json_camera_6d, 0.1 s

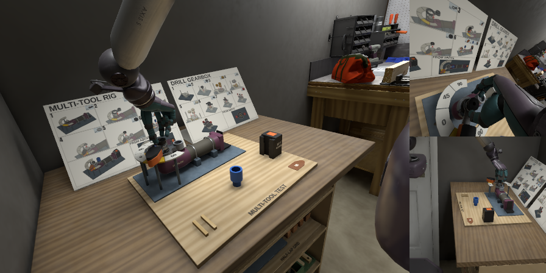R -133 -1 592, 12 91 41, 27 -42 87, 39, tips 15 20 124, 24 74 126, 6 74 125, -10 41 64, -22 39 58. Base. Camera 373, -12 -91 -40
{"arm": {"position": [-0.133, -0.001, 0.592], "rotation": [-0.956, -0.006, 0.293, 0.268, -0.424, 0.865], "gripper": 0.039, "thumb": [0.015, 0.020, 0.124], "index": [0.024, 0.074, 0.126], "middle": [0.006, 0.074, 0.125], "ring": [-0.010, 0.041, 0.064], "little": [-0.022, 0.039, 0.058]}, "base": [0.000, 0.000, 0.000]}

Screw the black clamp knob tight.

{"arm": {"position": [-0.132, 0.002, 0.590], "rotation": [-0.903, 0.264, -0.339, -0.414, -0.320, 0.852], "gripper": 0.037, "thumb": [0.015, 0.022, 0.124], "index": [0.024, 0.071, 0.126], "middle": [0.006, 0.072, 0.125], "ring": [-0.010, 0.040, 0.065], "little": [-0.021, 0.039, 0.059]}, "base": [0.000, 0.000, 0.000]}
